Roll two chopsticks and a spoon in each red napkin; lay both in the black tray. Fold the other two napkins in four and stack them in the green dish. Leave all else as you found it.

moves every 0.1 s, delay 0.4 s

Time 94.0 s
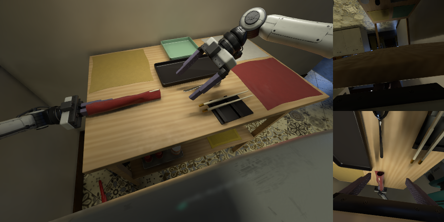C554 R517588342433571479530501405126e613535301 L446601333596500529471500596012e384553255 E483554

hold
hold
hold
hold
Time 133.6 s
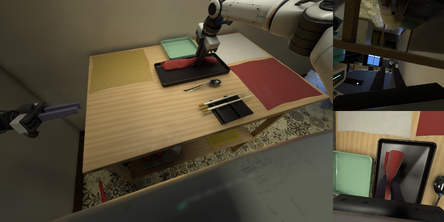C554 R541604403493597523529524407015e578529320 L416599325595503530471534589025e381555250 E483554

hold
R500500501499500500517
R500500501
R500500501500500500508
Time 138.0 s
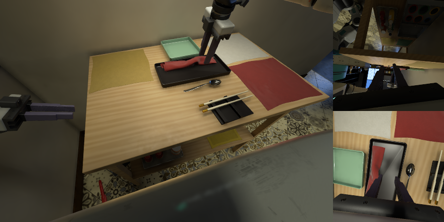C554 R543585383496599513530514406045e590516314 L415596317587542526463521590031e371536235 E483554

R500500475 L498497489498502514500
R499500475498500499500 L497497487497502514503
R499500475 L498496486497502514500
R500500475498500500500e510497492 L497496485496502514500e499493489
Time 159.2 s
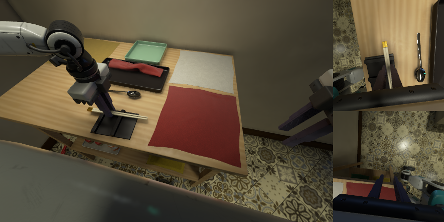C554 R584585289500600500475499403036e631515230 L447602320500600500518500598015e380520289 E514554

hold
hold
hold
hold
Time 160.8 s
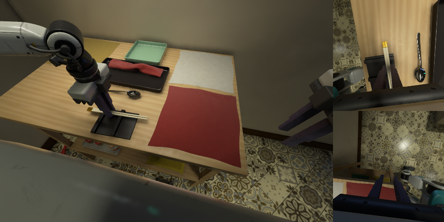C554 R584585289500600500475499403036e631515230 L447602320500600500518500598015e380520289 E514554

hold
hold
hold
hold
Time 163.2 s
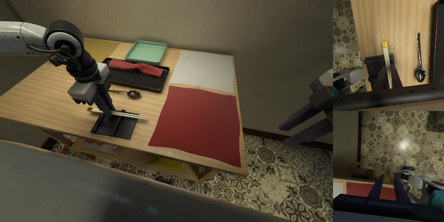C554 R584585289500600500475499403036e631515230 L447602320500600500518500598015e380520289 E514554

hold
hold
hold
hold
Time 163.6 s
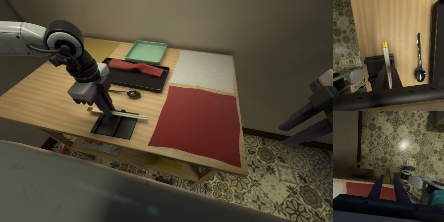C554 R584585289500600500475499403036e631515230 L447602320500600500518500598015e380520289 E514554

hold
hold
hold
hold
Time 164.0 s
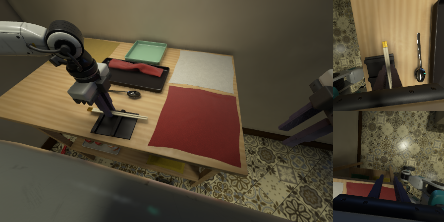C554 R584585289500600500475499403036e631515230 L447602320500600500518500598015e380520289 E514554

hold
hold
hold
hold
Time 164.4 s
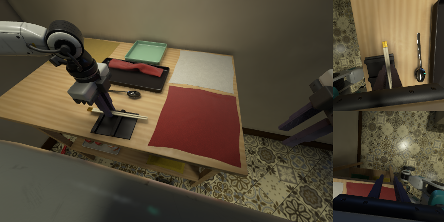C554 R584585289500600500475499403036e631515230 L447602320500600500518500598015e380520289 E514554

hold
hold
hold
hold
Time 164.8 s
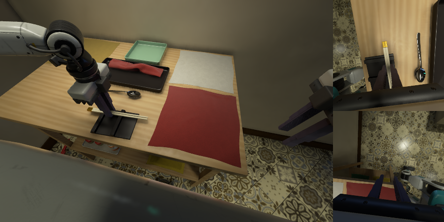C554 R584585289500600500475499403036e631515230 L447602320500600500518500598015e380520289 E514554

hold
hold
hold
hold
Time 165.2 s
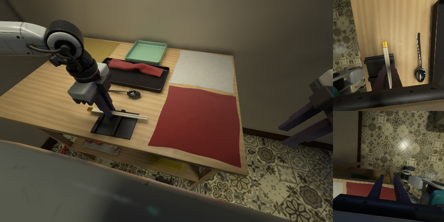C554 R584585289500600500475499403036e631515230 L447602320500600500518500598015e380520289 E514554

hold
hold
hold
hold
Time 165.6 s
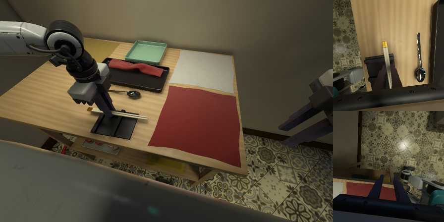C554 R584585289500600500475499403036e631515230 L447602320500600500518500598015e380520289 E514554

hold
hold
hold
hold
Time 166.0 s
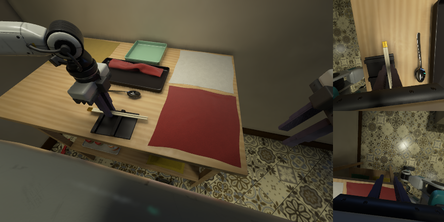C554 R584585289500600500475499403036e631515230 L447602320500600500518500598015e380520289 E514554

hold
hold
hold
hold
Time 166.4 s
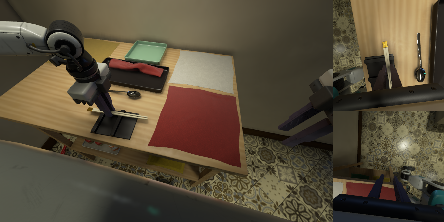C554 R584585289500600500475499403036e631515230 L447602320500600500518500598015e380520289 E514554

hold
hold
hold
hold
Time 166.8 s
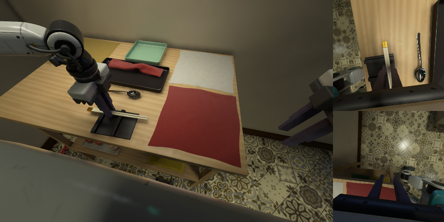C554 R584585289500600500475499403036e631515230 L447602320500600500518500598015e380520289 E514554

hold
hold
hold
hold
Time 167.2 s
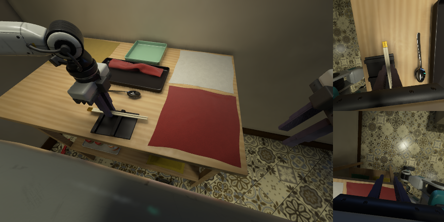C554 R584585289500600500475499403036e631515230 L447602320500600500518500598015e380520289 E514554

hold
hold
hold
hold
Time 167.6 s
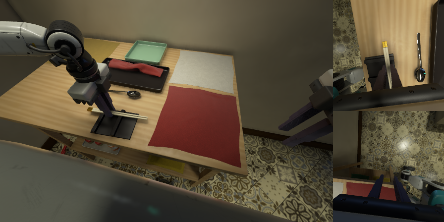C554 R584585289500600500475499403036e631515230 L447602320500600500518500598015e380520289 E514554

hold
hold
hold
hold
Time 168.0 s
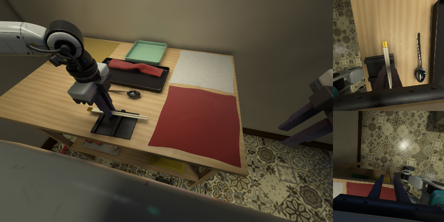C554 R584585289500600500475499403036e631515230 L447602320500600500518500598015e380520289 E514554

hold
hold
hold
hold
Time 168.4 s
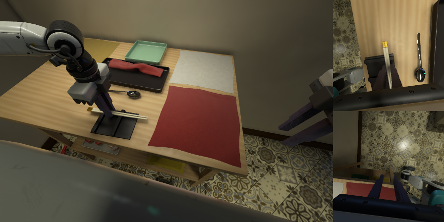C554 R584585289500600500475499403036e631515230 L447602320500600500518500598015e380520289 E514554

hold
hold
hold
hold
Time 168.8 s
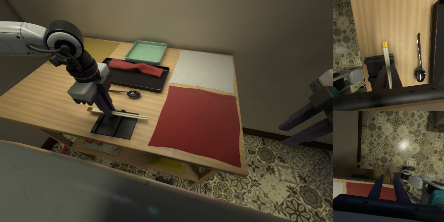C554 R584585289500600500475499403036e631515230 L447602320500600500518500598015e380520289 E514554

hold
hold
hold
hold
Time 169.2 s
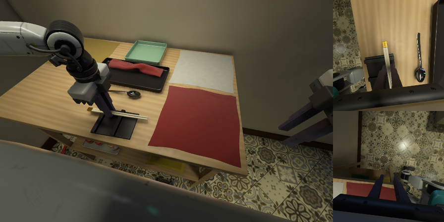C554 R584585289500600500475499403036e631515230 L447602320500600500518500598015e380520289 E514554

hold
hold
hold
hold
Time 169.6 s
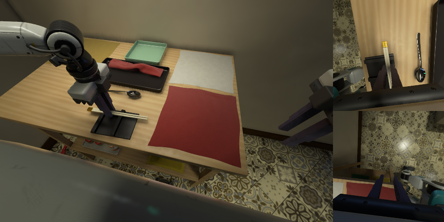C554 R584585289500600500475499403036e631515230 L447602320500600500518500598015e380520289 E514554

hold
hold
hold
hold
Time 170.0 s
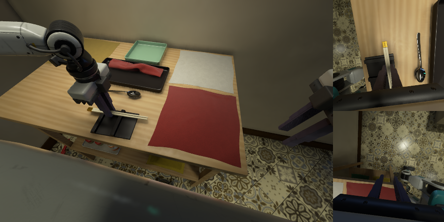C554 R584585289500600500475499403036e631515230 L447602320500600500518500598015e380520289 E514554

hold
hold
hold
L500494500
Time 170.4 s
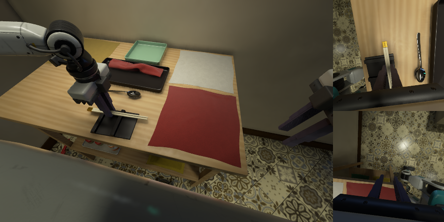C554 R584585289500600500475499403036e631515230 L447602320500600500518500598015e380520289 E514554

L501488500
L503482501
L505479501500502500500
L508482500500508500500
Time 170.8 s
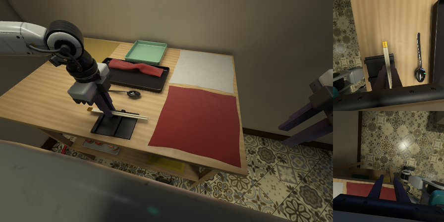C554 R584585288500600499475499403036e631515230 L447601320500600500518500598015e380520288 E514554

L511487500500513500500
L513493500500516500500
L515497500500516500500
L516499500500516500500
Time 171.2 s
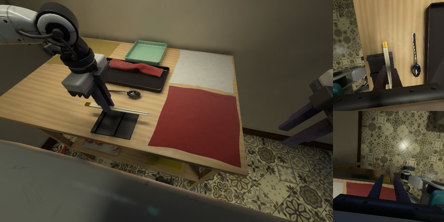C554 R584585289500600500475499403036e631515230 L449593320500600500523500597015e381517289 E514554

L516500499500516500500e512492510
L516500499500516499500e513492509
L516499500500516499500
L515500500500516500500
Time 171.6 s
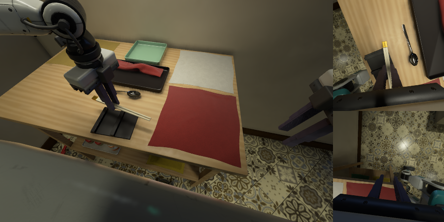C554 R584585289500600499475499403036e631515230 L455591321500600500545500589015e386514293 E514554

L515500500500516500500
L516499500500516499500
L516499500500516499500
L516500500500516500500
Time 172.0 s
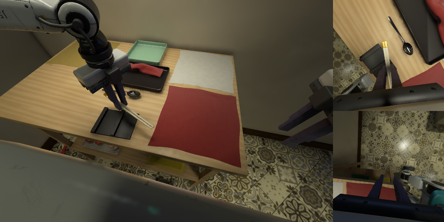C554 R584585288500600499475499403036e631515230 L462591320500600500566500575015e392511298 E514554

L516500500500516500500
L516500499500516500500
L516499500500516500500
L515499500500515500500
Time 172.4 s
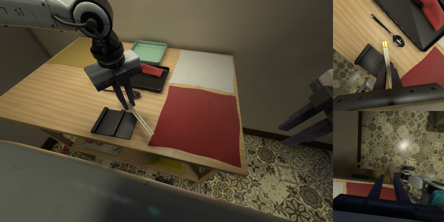C554 R584585289500600500475500403036e631515230 L468591320500600500580500560015e396511301 E514554

L515500500500515499500
L516499500500516499500e513496506
L516499500500516500500
L516499499500516500500
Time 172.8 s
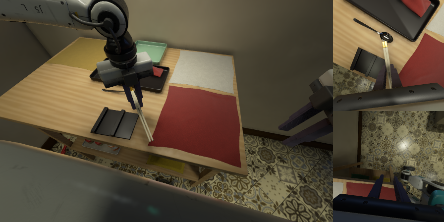C554 R584585289500600500475499403036e631515230 L476590320499600500593501536015e404510306 E514554

L516500500500516500500
L515500500500516499500
L516500500500516499500
L516499499500516500500
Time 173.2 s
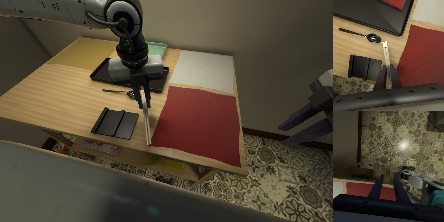C554 R584585289500600500475499403036e631515230 L482590320500600500599500515015e408509308 E514554

L516500499500516500500
L516501499500516500500
L516501499500516500500
L516501499501516499500
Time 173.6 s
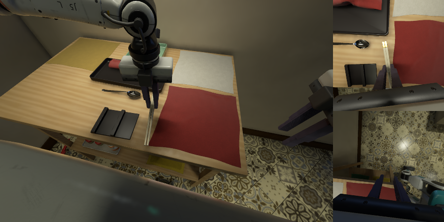C554 R584585288500600499475499403036e631515230 L490590320500600499599500488015e417509311 E514554

L516502499500516499500
L516502499500516500500
L516502499500516500500
L516502499500515500500
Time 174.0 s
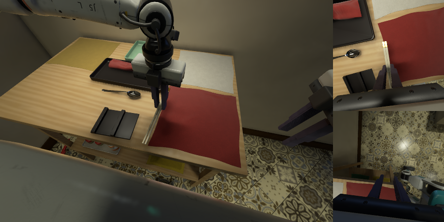C554 R584585289500600499475499403036e631515230 L497591319500600500593500464015e423510314 E514554

L516502498500515499500
L516502498500516499500e515499501
L516502499500516500500e516499501
L516502499501516500500
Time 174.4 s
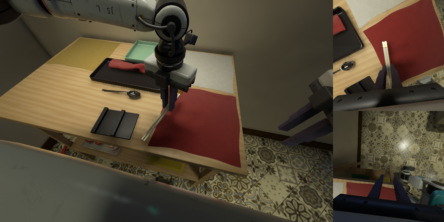C554 R584585289500600500475500403036e631515230 L504592319499600499582500443015e430512316 E514554

L516502498500516500500
L516502498500516500500
L516502499500516499500
L517502499500516499500
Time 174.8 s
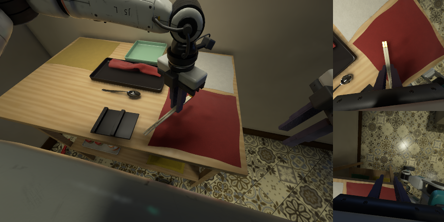C554 R584585289500600500475499403036e631515230 L511592318500600500566500425015e437512316 E514554

L516502499500516500500
L516502498500516500500
L516502498500516500500
L516502499500516500500
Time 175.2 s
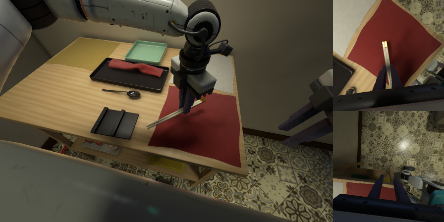C554 R584585289500600500475500403036e631515230 L517593318500600500548500412015e442514317 E514554

L516502499500516499500
L516502498500516499500
L516502498500516500500
L516503499501515500500
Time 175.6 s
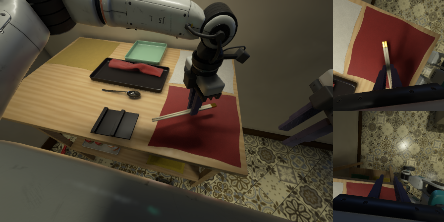C554 R584585289500600499475499403036e631515230 L524594317499600500525500403015e449516317 E514554

L516503499501516500500
L515506499500516499500
L513510499500515499500
L509516499500510500500
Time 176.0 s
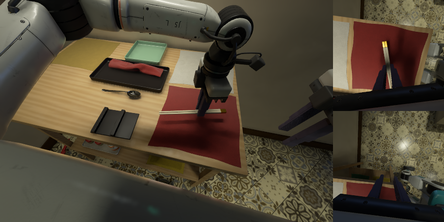C554 R584585289500600499475499403036e631515230 L532595316499600500498500400015e458519316 E514554

L507519499500504500500
L504517500
L501513500
L500507500
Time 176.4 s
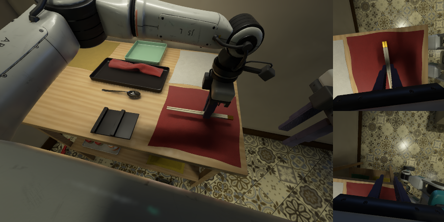C554 R584585289500600500475499403036e631515230 L537600316500600500477500403015e463522315 E514554

hold
hold
hold
hold
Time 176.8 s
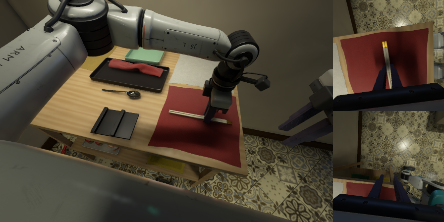C554 R584585289500600500475499403036e631515230 L538605316500600500477500403015e464525315 E514554

L499500500500501500500
L499501500500501500513
hold
hold
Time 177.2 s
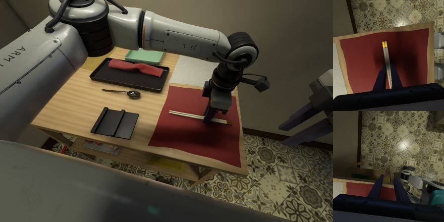C554 R584585289500600500475499403036e631515230 L538605316500600500477500403015e464525315 E514554

hold
hold
hold
hold
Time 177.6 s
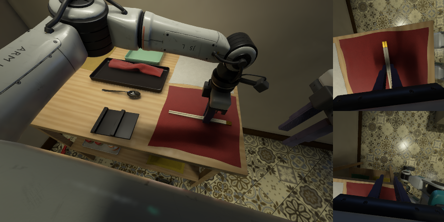C554 R584585289500600500475499403036e631515230 L538606316500600500476500403028e464525316 E514554

hold
L500494500
L499487500500499500500
L497481502500498500500
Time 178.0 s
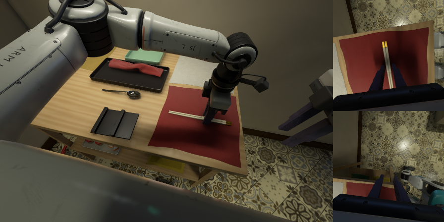C554 R584585289500600500475499403036e631515230 L538606316500600500476500403028e464525316 E514554

L493480503500495500500
L489483505500489500500
L485489507500484500500
L483494508500482500500
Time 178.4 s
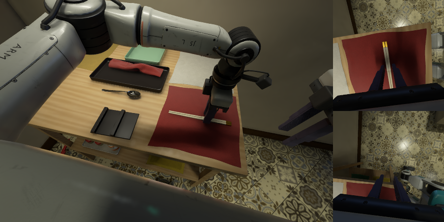C554 R584585289500600500475499403036e631515230 L538601316500600500478500403028e463523316 E514554

L481497508500482501500
L481498508500482501500
L481498508500481500500e482492501
L481498508500481500500
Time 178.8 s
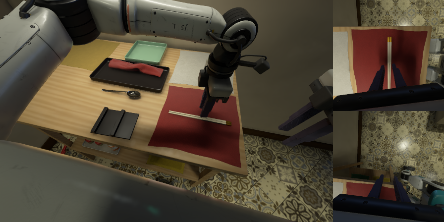C554 R584585289500600500475499403036e631515230 L532595319500600500499500400028e457519317 E514554

L481498508500482500500
L481498508500482500500
L480499508500482500500
L481498508500482501500
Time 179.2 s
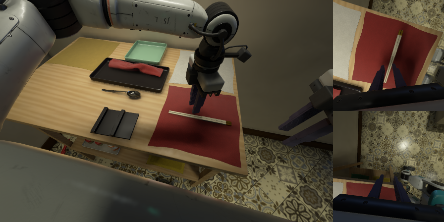C554 R584585289500600500475499403036e631515230 L523594322500600500527500404028e449516317 E514554

L481498508500481501500
L481498509500481500500
L481498508500482500500
L481498508499482500500
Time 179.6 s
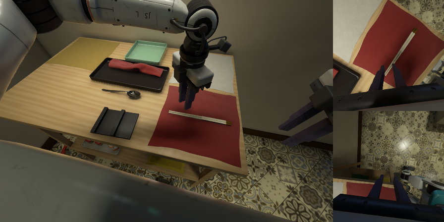C554 R584585289500600500475500403036e631515230 L515594326500600500552500414028e441515317 E514554

L481498508499482500500
L481498508500482500500
L481498508500482501500
L481498509500481501500
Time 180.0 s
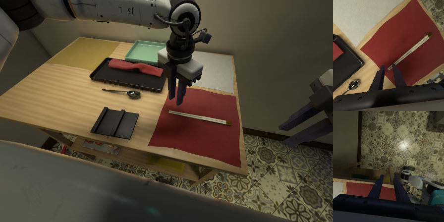C554 R584585289500600500475499403036e631515230 L508593329500600500571500430028e435514317 E514554

L481498509500481500500
L481498508500482500500
L482499507500482500500
L483500507500482501500
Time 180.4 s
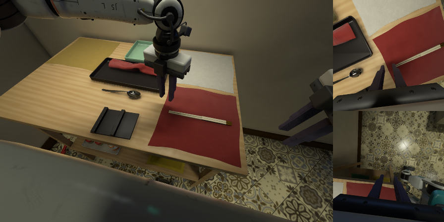C554 R584585289500600500475499403036e631515230 L498592333500600500590500456028e426514315 E514554

L483501507500482501500e489496496
L483501506500482500500
L484502506500481500500
L484503506500481500500
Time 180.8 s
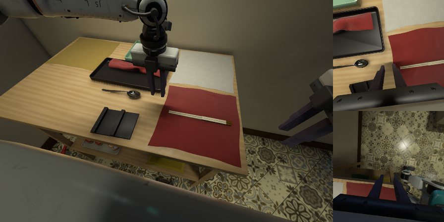C554 R584585289500600500475499403036e631515230 L490591336500600500598500482028e419513314 E514554

L485502506500482500500
L485501506500482500500
L484502506500482501500
L484502506500482501500
